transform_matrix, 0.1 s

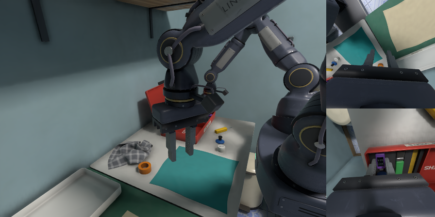R 452 -333 36, 5 0 -100, 0 100 0, 25. L 332 314 211, 0 -1 -100, 57 82 0, 35. Base. Camera 190 630 451, 47 -81 -36, -87 -49 -4
right matrix: -0.999 0.005 0.047 0.452 0.004 1.000 -0.005 -0.333 -0.047 -0.004 -0.999 0.036; gripper: 0.025
left matrix: -0.824 0.567 0.003 0.332 0.567 0.824 -0.006 0.314 -0.006 -0.004 -1.000 0.211; gripper: 0.035
base: 0.000 0.000 0.000

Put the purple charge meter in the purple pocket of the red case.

right matrix: -1.000 0.004 0.002 0.453 0.004 1.000 -0.004 -0.333 -0.002 -0.004 -1.000 0.032; gripper: 0.000
left matrix: -0.824 0.567 0.003 0.332 0.567 0.824 -0.007 0.314 -0.007 -0.004 -1.000 0.211
base: 0.000 0.000 -0.001
